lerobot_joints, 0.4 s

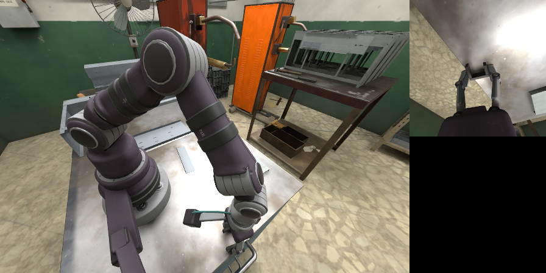R joints 43 50 -22 101 -20 30 -31, 148 -226 822, 0 1 -100, 28 96 1, 39. Camera 47 -269 1196, 42 64 -64, 83 -55 0
{"j1.pos": 42.8, "j2.pos": 50.3, "j3.pos": -22.5, "j4.pos": 101.0, "j5.pos": -19.8, "j6.pos": 29.9, "j7.pos": -31.2, "grip.pos": 42}

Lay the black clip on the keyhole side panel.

{"j1.pos": 41.5, "j2.pos": 41.3, "j3.pos": -24.3, "j4.pos": 102.4, "j5.pos": -20.0, "j6.pos": 37.7, "j7.pos": -31.5, "grip.pos": 32}
